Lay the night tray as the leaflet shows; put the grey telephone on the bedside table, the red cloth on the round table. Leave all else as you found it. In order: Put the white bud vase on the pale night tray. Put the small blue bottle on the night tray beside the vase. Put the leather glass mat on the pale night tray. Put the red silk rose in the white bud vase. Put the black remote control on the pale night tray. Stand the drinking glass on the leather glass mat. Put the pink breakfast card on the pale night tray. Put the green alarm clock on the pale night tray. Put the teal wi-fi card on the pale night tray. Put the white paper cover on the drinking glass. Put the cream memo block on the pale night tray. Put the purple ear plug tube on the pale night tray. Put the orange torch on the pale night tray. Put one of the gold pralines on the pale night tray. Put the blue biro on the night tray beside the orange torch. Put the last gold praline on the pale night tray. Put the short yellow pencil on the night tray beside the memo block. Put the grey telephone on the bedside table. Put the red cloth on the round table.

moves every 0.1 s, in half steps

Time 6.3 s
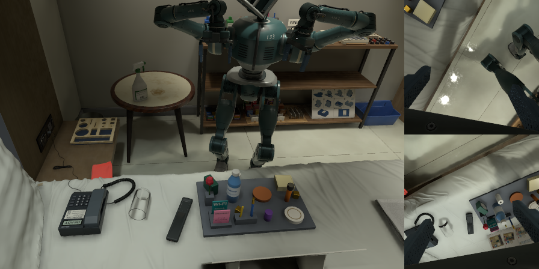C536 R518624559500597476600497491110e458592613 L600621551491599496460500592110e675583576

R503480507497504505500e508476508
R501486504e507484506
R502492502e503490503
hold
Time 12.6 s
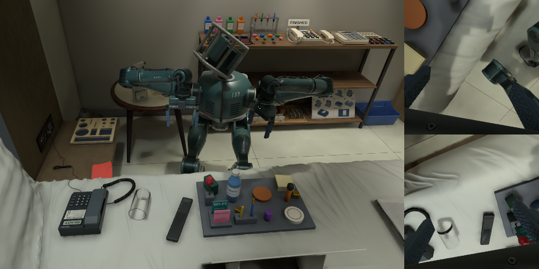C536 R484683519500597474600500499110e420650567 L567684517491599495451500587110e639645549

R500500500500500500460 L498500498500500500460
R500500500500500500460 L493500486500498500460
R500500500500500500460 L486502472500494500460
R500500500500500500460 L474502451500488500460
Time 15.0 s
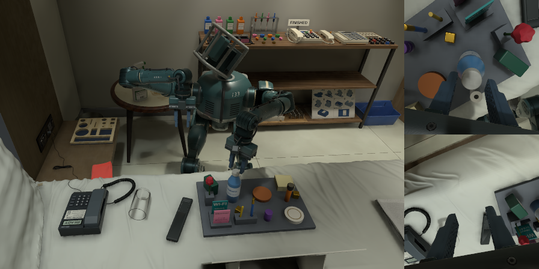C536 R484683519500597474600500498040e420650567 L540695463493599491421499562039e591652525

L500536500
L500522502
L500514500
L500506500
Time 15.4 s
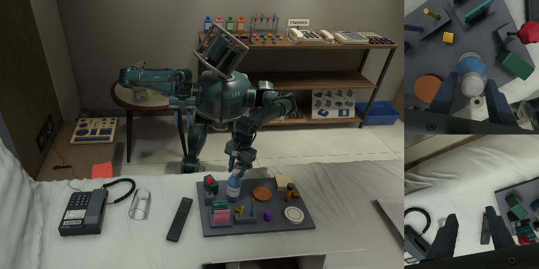C536 R484683519500597474600500498040e420650567 L540699463493599491421500562039e593653524

hold
L500500500
hold
L500500500498500500494
hold
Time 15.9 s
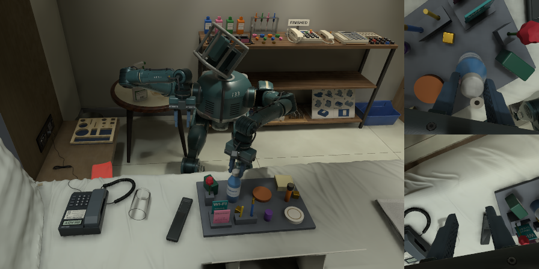C536 R484683519500597474600500498040e420650567 L540699463493599490421500562033e593653524

L500498500500500500494
hold
L500500500500500500494
R500500500
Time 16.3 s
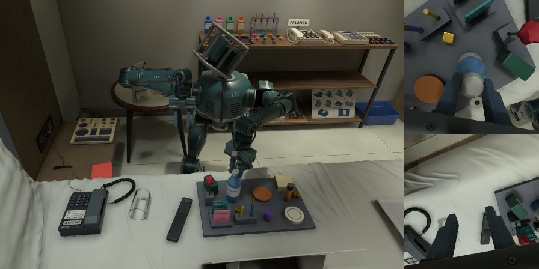C536 R484683519500597474600500498040e420650567 L540699463493599491421500562030e593653524

L500498500500500500494
L500494500
L500488500
L500474500
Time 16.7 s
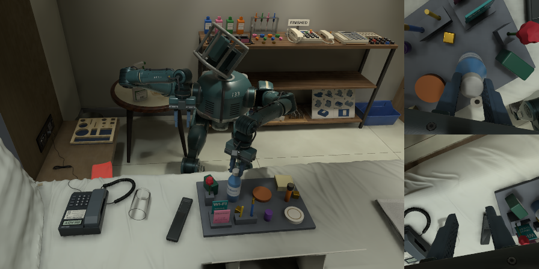C536 R484683519500597474600500498040e420650567 L540698463493599491421500562029e593653524

L500460500
L500438500
R502500498 L500424502
R510504494 L503416505500504500500
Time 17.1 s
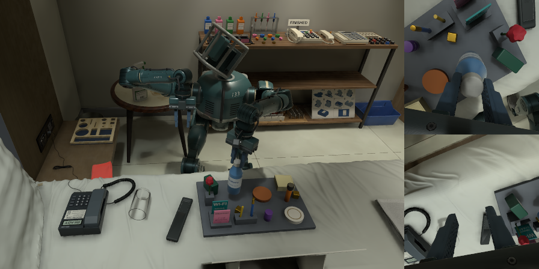C536 R484683518500597474600500499040e420650566 L540684463493599491421500562029e588650526

R521510486500498500500 L509418514500506500500
R540518476 L524436530500508500500e524462522
R559526466500496500500 L539456547500508500500e566460525
R571530458500496500500 L551478565500510500500e600468528
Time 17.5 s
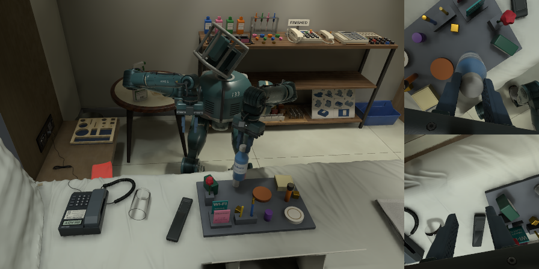C536 R494688513500597475600500501040e426649560 L546673471492599491425500567029e592643530

R576534453500496500500 L559492576500512500500e614478531
R578534452498494500500 L564498582500512500500e613486535
R578534454498494500500 L564500584502512500500e602492539
R578534454500496500500 L564500584502512498500e593498543
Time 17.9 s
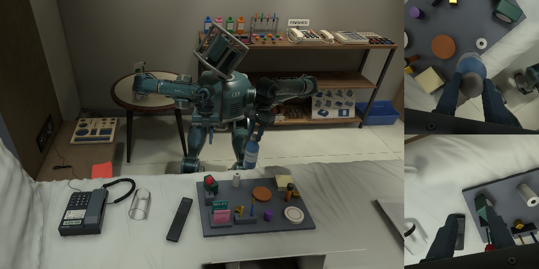C536 R511695503501597475600500504040e440649548 L559672488492599492432500573029e616639538

R578534454500496500500 L564500582502512498500e587506544
R578534452498494500500 L564500584502512500500e584512545
R578532452498494500500 L562500581502512500500e578516548
R578534452498494500500 L557500576500512498500e568518546
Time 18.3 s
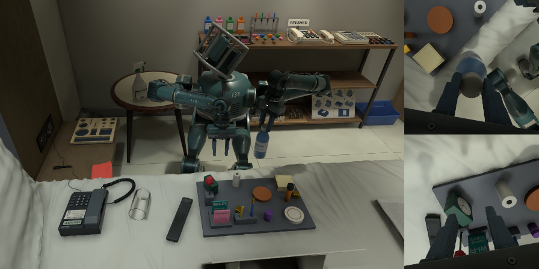C536 R528702492502597475600500508040e457651539 L572673506491599493439500579029e634641548

R578534454 L551500566500510498500e556518541
R571530456500496500500 L538498549502508500500e542514532
R563526463500496500500 L526498532502504500500
R547520471498496500500 L513498515
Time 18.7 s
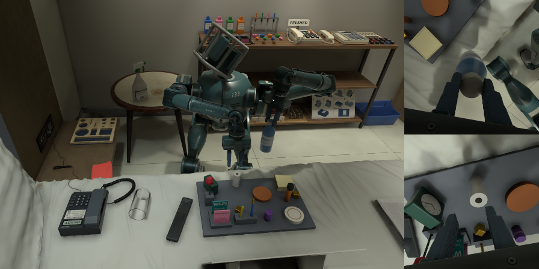C536 R542709484502597475599500511040e474656534 L579673516491599494442500582029e643645555

R531514482
R515506489
L498500500
hold
hold
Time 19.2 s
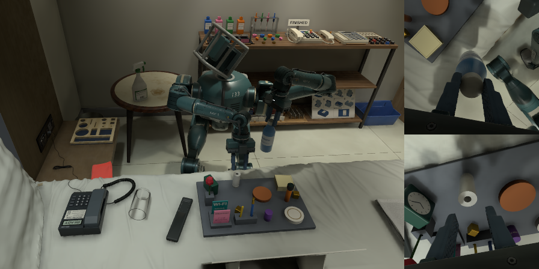C536 R545710482503597474599500511040e478658533 L579673516491599494442500582029e644645555

R495510503
R494524507502500498500
R495540505
R497546503
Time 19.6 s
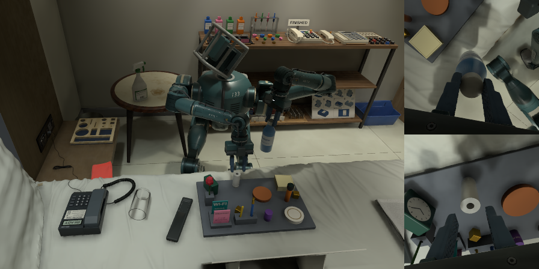C536 R544713483503597475599500511040e477660532 L579673516491599494442500582029e644645555

R498542502
R500532500500502500500e500508498
R500522500
R500512500
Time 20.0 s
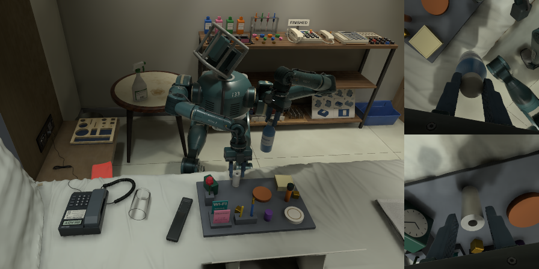C536 R544722483503597475599500511040e476663531 L579673515491599494442500582029e644645555

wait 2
R500500500
hold
R500500500500500500497
hold
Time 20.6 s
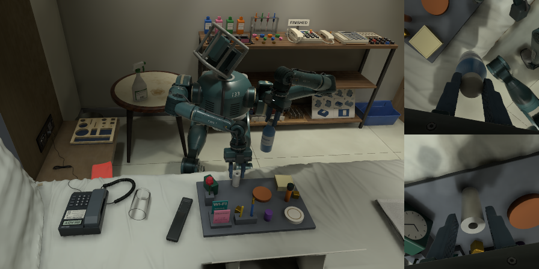C536 R544723483503597475599500511038e476663531 L579673516491599494442500582029e644645555

R500500500500500500497
R500500500500500500497
R500500500500500500497
R500500500500500500497
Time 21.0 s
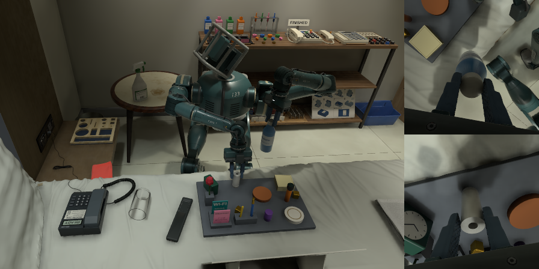C536 R544723483503597475599500511032e476663531 L579673516491599494442500582029e644645555

R500500500500500500497
R500500500500500500497
R500500500500500500497
R500500500500500500497
R500498500500500500497
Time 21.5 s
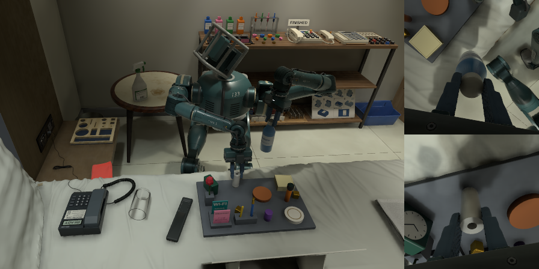C536 R544723483503597475599500511028e476663531 L579673516491599494442500582029e644645555

R500496500500500500497
R498490502500500500497
R495478503500502500497
R489466506500504500497
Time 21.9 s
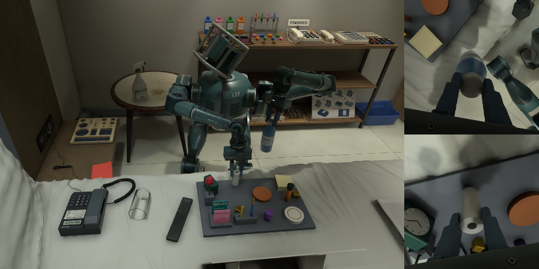C536 R544721483503597475599500510028e476662531 L579673515491599494442500582029e644645555

R470458516500512500497
R449454526500520500497
R431456536500526500497e438460523
R417458543500532500497e428458529
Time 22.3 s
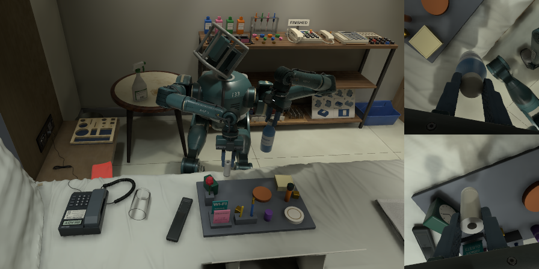C536 R534712488500597475600500497028e467656535 L579673515491599494442500582029e644645555

R410460548500536500497e423464534
R408460547500536500497e424470539
R407462549500536500497e427472543
R407460549500536500497e428474548
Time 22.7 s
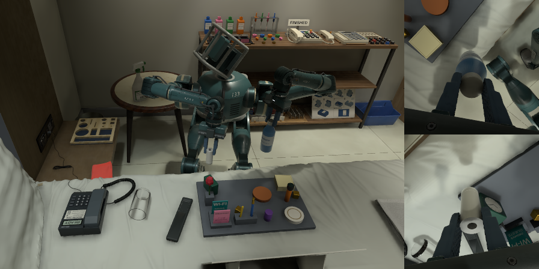C536 R512702500492597475595499468028e450649543 L579673516491599494442500582029e644645555

R407460549502536500497e432480550
R408460547502536500497e435484553
R408462547502536500497e437488556
R407460549500536500497e438490558
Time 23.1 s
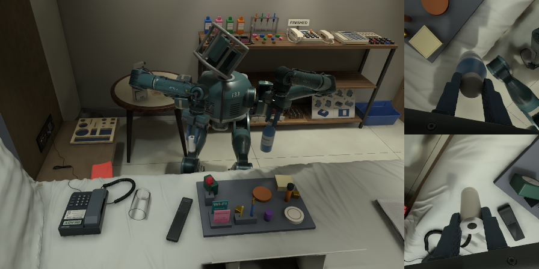C536 R492694510486597479583500445028e435645554 L579673516491599494442500582029e644645555

R407462549500536502497e442496561
R409462550502536502497e445500562
R416464545502534500497e453504557
R424466539500530500497e458506552
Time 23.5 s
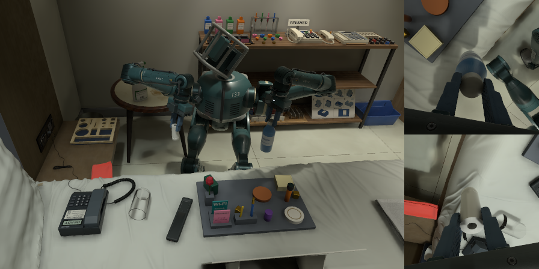C536 R476687518481597482569500427028e423645567 L579673516491599494442500582029e644645555

R442476530500524500497
R463484520502516500500
R482492508
hold
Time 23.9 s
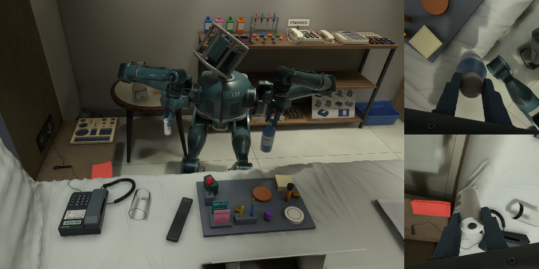C536 R467683523479597485559500419028e418647573 L579673516491599494442500582029e644645555

R500500500
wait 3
B499499496
B498494483
R500498502498500500497 B497487466
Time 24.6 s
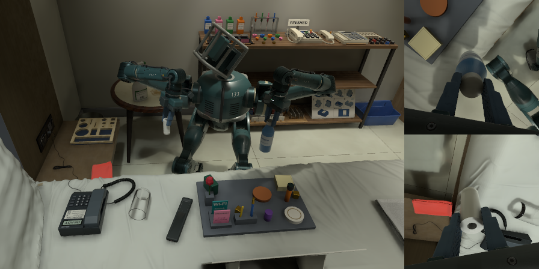C536 R465683525479597486558501418028e417646576 L577673515491599494444500583029e642645554

R498500502498500500497 B496481450
R498500500500500500497 B495477439
R500500500500500500497 B494474433
R500500500500500500497 B494474434
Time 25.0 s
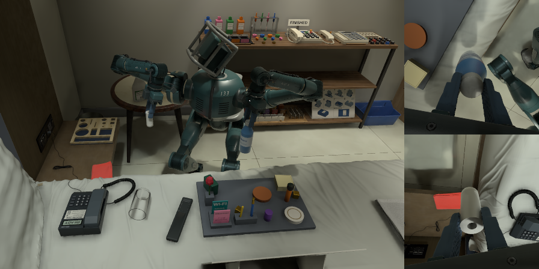C536 R442683541477597489543500410028e403647599 L551673513490599496459500591029e621645540

R500498500500500500497 B494477440
R500498500500500500497 L502498500 B495482451
R502498500500500500497 B497488466
R502500500500500500497 B499494484
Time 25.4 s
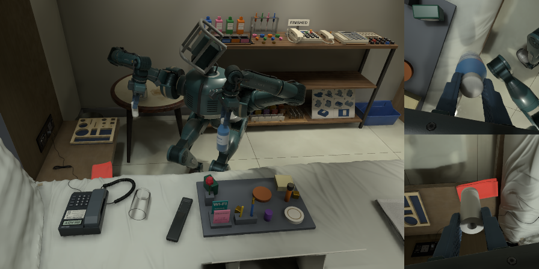C536 R424683559476597492529500404028e395647623 L527673515490599497473500596029e602645531

R502500498500500500497 B501497490
R500500500502500500497 B504494480
R498500502500500500497 L498498502500502500500 B507489462
R498500502500500500497 L498498502 B510483446
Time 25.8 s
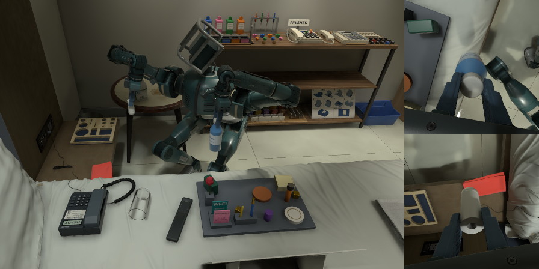C536 R417683565475597494523500403028e392647630 L518673514490599498479500598029e593645525

R500498500500500500497 B512480436
R500500500500500500497 B512479432
R500500500500500500497 B512480434
R500498500500500500497 B510482442
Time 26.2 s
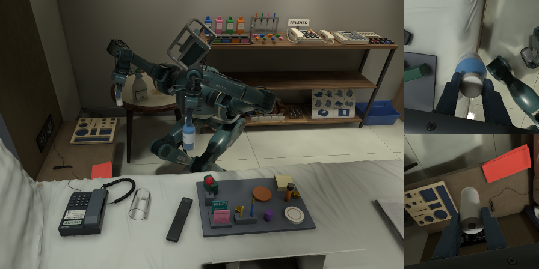C536 R398683585474597499504500400028e386647654 L487673516490599500499500600029e563645512

R500498500500500500497 B508486456
R502498500500500500497 B505491472
R502500500500500500497 B503496487
R502500498500500500497 B504499488
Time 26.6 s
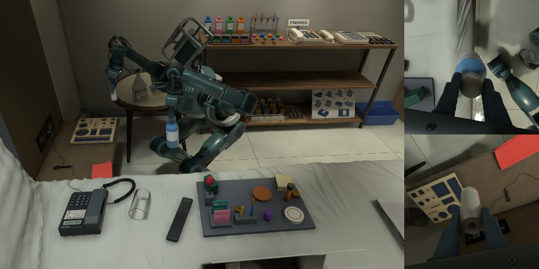C536 R390683596475597502494500400028e385647666 L472673519490599501509500600029e547645508

R500500500500500502497 B510498475
R498500500500500500497 B517496456
R498500502500500500497 B522494442
R500500500500500500497 B524493435
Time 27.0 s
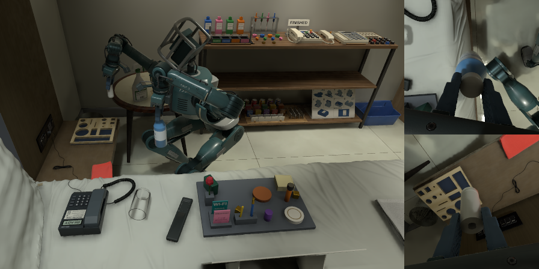C536 R383683606475597504483500401028e385647675 L455673519490599502520500598029e528645500

R500500500500500500497 B525492433
R500500500500500500497 B524492437
R500498500500500500497 L500498500 B520494446
R500498500500500500497 B515496459
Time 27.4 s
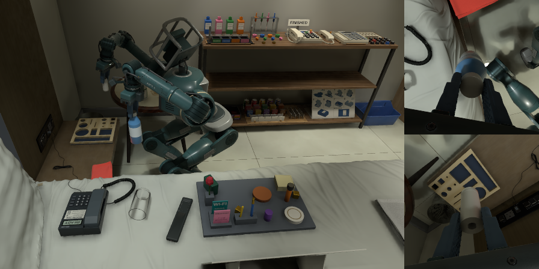C536 R372683623476597509465500406028e388647691 L427673525491599504538500593029e496645492

R502498500500500500497 B508498477
R502500500500500500497
R502498500502500500497
R500498500502500500497
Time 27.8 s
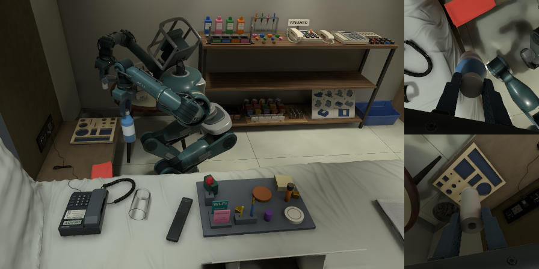C536 R371683627476597510461500408028e389647695 L422673527491599504541500591029e489645492

R500500500500500500497
R500500500500500500497
R500500500500500500497
R500500500500500500497
R500500500500500500497
R500498500500500500497
R500498500500500500497
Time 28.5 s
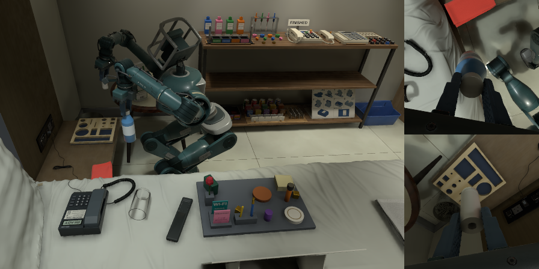C536 R371683627476597510461501408028e389647694 L422673527491599504541500591029e489645492

R498506502500504500497
R489518502500510500497
R476534505500520500497
R463552508500534500497
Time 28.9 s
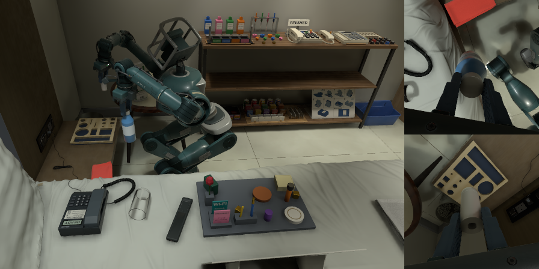C536 R368687628477597512454501411028e388648694 L422673527491599504541500591029e489645492

R452570514498544500497
R445580517498550502497
R440582522500552502497e483526494
R439582526500552500497e485526495
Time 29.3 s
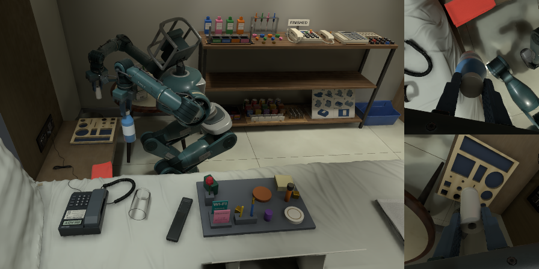C536 R357703631483597519426500433028e384654693 L422673527491599504541500591029e489645492

R438580531500552500497e484532499
R437578537500550502497e485534501
R436574541500546502497e487532501
R435572545500544500497e488532499
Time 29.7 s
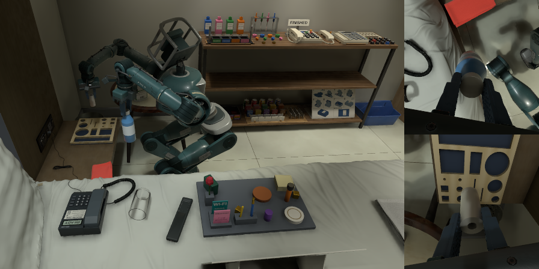C536 R344720639491597524407500464028e381661693 L422673527490599504541500591029e489645492

R436570549500544500500e488532497
R435566551500542502500e489530495
R435564553500542502497e488528491
R437562556500540502497
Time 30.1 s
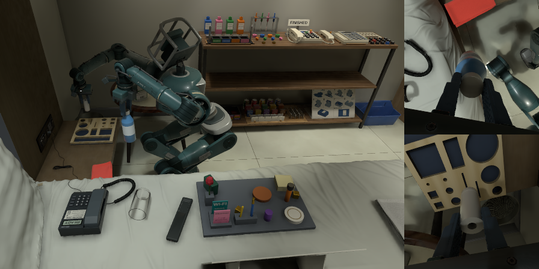C536 R330735649499597526400500496028e378668691 L422673527490599504541500591029e489645492

R436562558500538500497
R436560560500536500497
R438556558500536502497
R443552553498534502497
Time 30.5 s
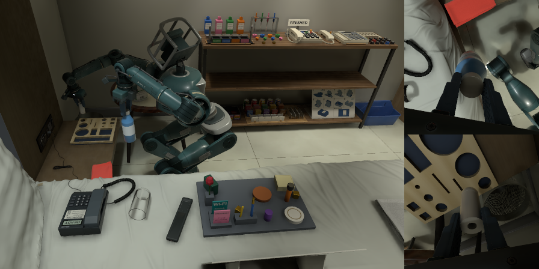C536 R316748662507596526403500524028e374676687 L422673527491599504541500591029e489645492

R452542543498526502497
R467530528500518500497
R481516514500510500500
R490506506
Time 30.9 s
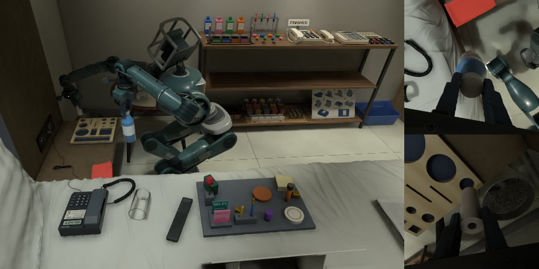C536 R309755669510597524408500538028e372683680 L422673527491599504541500591029e489645492

R496500501500500502500
hold
hold
R506508501
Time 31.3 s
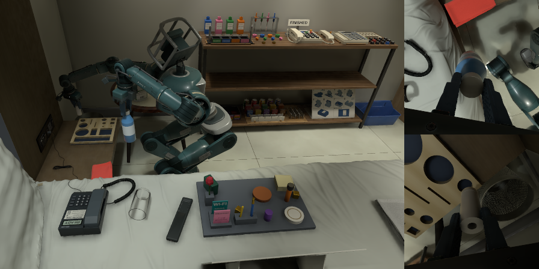C536 R308756669510597524408500539028e372684680 L422673527491599504541500591029e489645492

R510518502
R512530503
R512534501
R508532502e498508500
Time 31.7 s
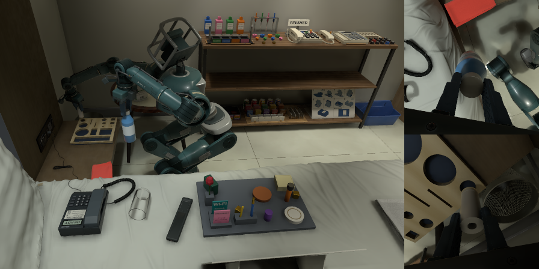C536 R310761670510597524408500539028e372685682 L422673527491599504541500591029e489645492

R504526501
R500520498
R500516500
hold
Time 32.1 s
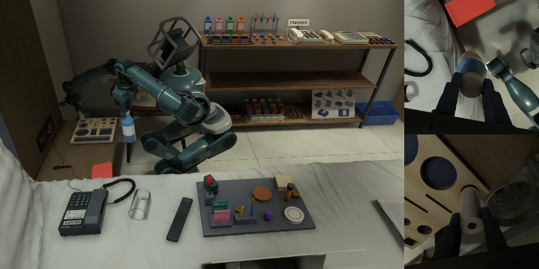C536 R311766670510597524408500539028e372687681 L422673527491599504541500591029e489645491

R500500500500500500497
R500500500500500500497
R500500500500500500497
R500500500500500500497
R500498500500500500497
R500498500500500500497
R500498500500500500497
R500500500500500500497
R500500500500500500497
R500500500500500500497
R500502500500500500497
R500506500500500500497
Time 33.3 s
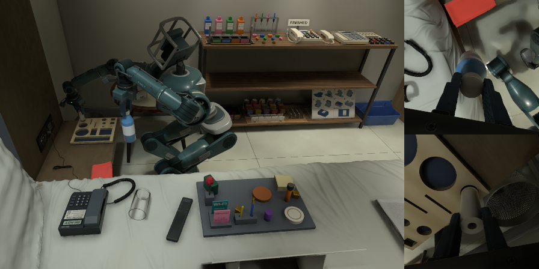C536 R311767670510597524408500539028e372687681 L422673527491599504541500591029e489645491

R500510500500500500497
R500512500500500500497
R500514500500500500497
R500514500500500500497
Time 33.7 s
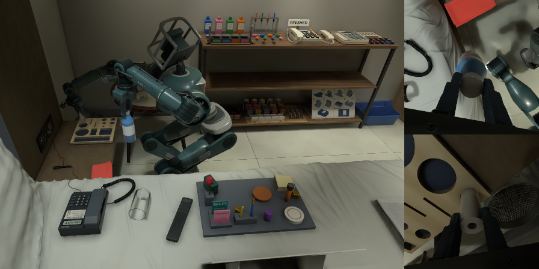C536 R311769670510597524408500539028e372689680 L422673527491599504541500591029e489645491

R500512500500500500497
R500506500500500500497
R500502500500500500497
hold
R500500500500500500497
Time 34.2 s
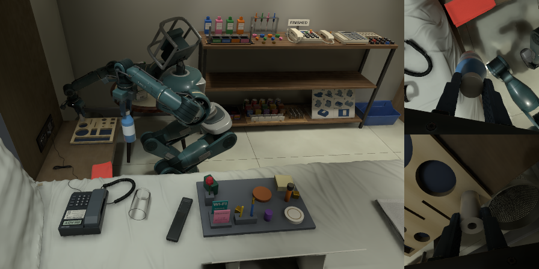C536 R311771670510597524408500539028e372690679 L422673527491599504541500591029e489645491

R500500500500500500507
hold
hold
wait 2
R500496500
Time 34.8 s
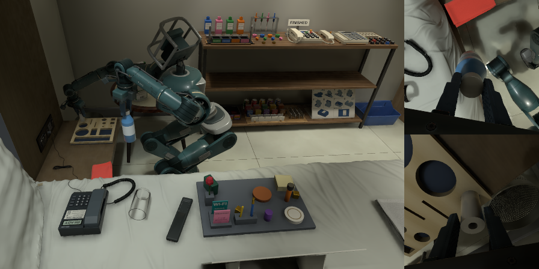C536 R311771670510597524408500539035e372690679 L422673527491599504541500591029e489645491

R500488500
R502476498500498500500
R505462497500494500500
R513450488500486500500
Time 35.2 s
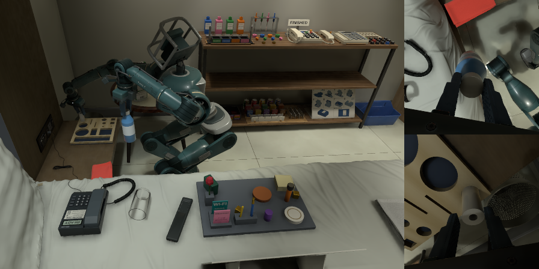C536 R311766670510597524407500537035e372687681 L422673527491599504541500591029e489645491

R523440480500476500500e509452533
R536436469502462500500e516444538
R544436460502452500500
R546436457502446498500
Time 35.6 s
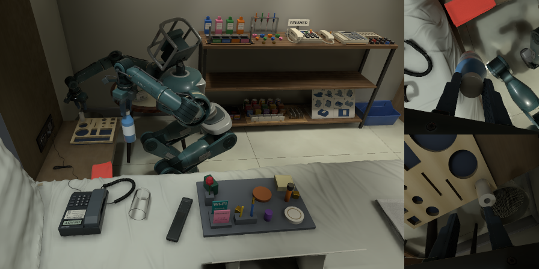C536 R317755665504596526401499517035e375677690 L422673527491599504541500591029e489645492

R549436455502446498500
R549436453502446498500
R549438453502446498500
R549438453502444500500e517468518
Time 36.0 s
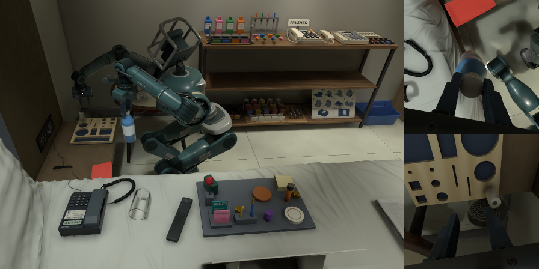C536 R328739654492596527404500471035e379670696 L422673527491599504541500591029e489645492

R550438452500444500500
R548436451500446498500
R548438451502446498500
R550436452502446500500
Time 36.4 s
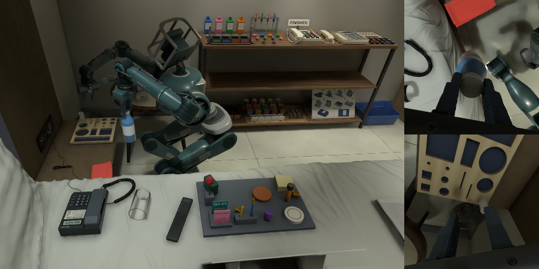C536 R339725643481596522424500435035e382664698 L422673527491599504541500591029e489645491

R550436452502446500500
R550438452502444500500e511470498
R550438450500444500500e511468496
R552436450500446500500
